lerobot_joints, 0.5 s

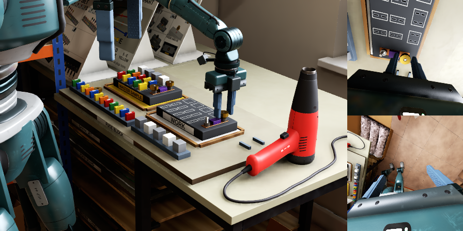R joints -20 134 32 103 -49 86 -148, 405 -299 1249, 0 0 -100, 0 -100 0, 110. L joints 63 62 -88 87 78 -69 166, 448 385 860, -2 0 -100, 65 76 -1, 34. Torso joints 483. Base. Camera 701 -1093 1491, -24 89 -40, 96 26 1
{"right_j1.pos": -19.6, "right_j2.pos": 134.2, "right_j3.pos": 32.5, "right_j4.pos": 102.6, "right_j5.pos": -48.7, "right_j6.pos": 86.2, "right_j7.pos": -148.5, "right_grip.pos": 100, "left_j1.pos": 63.3, "left_j2.pos": 61.8, "left_j3.pos": -88.2, "left_j4.pos": 86.8, "left_j5.pos": 78.4, "left_j6.pos": -68.6, "left_j7.pos": 166.3, "left_grip.pos": 31, "t1.pos": 483.2, "forward.pos": 0.0, "left.pos": 0.0, "turn_left.pos": 0.0}

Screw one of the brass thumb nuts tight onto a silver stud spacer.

{"right_j1.pos": -19.6, "right_j2.pos": 134.2, "right_j3.pos": 32.5, "right_j4.pos": 102.6, "right_j5.pos": -48.7, "right_j6.pos": 86.2, "right_j7.pos": -148.5, "right_grip.pos": 100, "left_j1.pos": 63.4, "left_j2.pos": 61.8, "left_j3.pos": -88.2, "left_j4.pos": 86.8, "left_j5.pos": 78.4, "left_j6.pos": -68.6, "left_j7.pos": 165.8, "left_grip.pos": 0, "t1.pos": 483.2, "forward.pos": -0.2, "left.pos": -0.1, "turn_left.pos": 0.0}
